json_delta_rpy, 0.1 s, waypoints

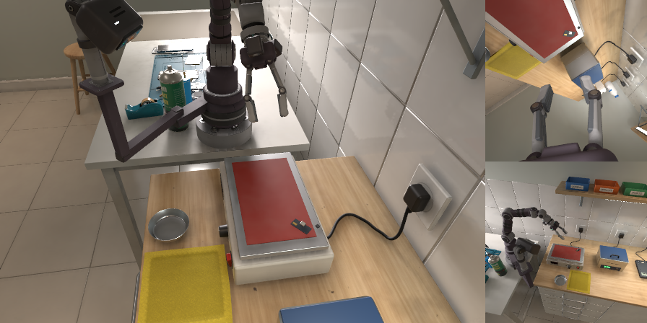R 294 -235 253, 51 -40 -76, 80 53 26, 38. Camera 528 -617 526, -45 61 -65, 80 60 0

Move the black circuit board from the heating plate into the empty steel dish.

{"arm": {"position": {"x": 27.0, "y": -15.3, "z": 12.8}, "rotation": {"roll": 20.8, "pitch": -18.3, "yaw": -28.2}}}
